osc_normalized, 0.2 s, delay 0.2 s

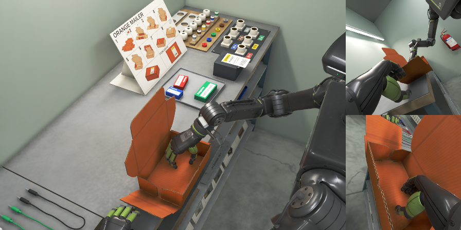R 462 -34 837, 0 1 -100, 74 67 0, 43, tips 15 16 124, 21 75 125, 4 75 125, -12 77 122, -27 78 109. L 476 264 876, 7 -77 -64, -6 64 -77, 41, tips 15 -18 125, 21 -74 126, 4 -74 125, -13 -74 122, -28 -77 110. Base. Camera 119 696 1797, 34 -66 -67, -89 -46 0

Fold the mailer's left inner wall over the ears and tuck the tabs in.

[0.000, 0.000, 0.000, 0.000, 0.000, 0.000, 0.41, 0.000, 0.000, 0.000, 0.000, 0.000, 0.000, 0.000, 0.000, 0.000, 0.000, 0.000, 0.000, 0.000, 0.000, 0.000, 0.006, -0.197, 0.073, -0.129, -0.019, -0.002, -0.20, 0.000, 0.023, 0.000, 0.000, -0.024, 0.000, 0.000, -0.026, 0.000, 0.000, -0.023, 0.000, 0.000, -0.024, 0.000, 0.000, 0.000, 0.000]
